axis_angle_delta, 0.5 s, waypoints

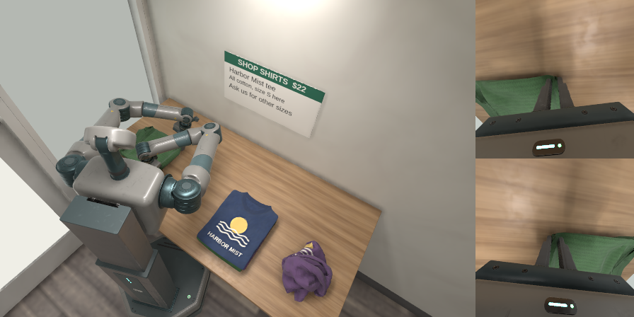R 381 103 20, 22 8 -97, 36 92 16, 17. L 590 21 19, -10 20 -97, -37 -92 -15, 16. Base. Camera -435 -523 1319, 62 11 -78, 23 -97 4

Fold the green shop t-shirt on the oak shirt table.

right position: 0.2 0.5 -0.4; rotation: 0.42 0.90 -0.14 0.2; gripper: 0.5
left position: 0.2 0.6 -0.2; rotation: 0.90 -0.26 0.36 0.1; gripper: 0.5
base: 0.0 0.0 0.0
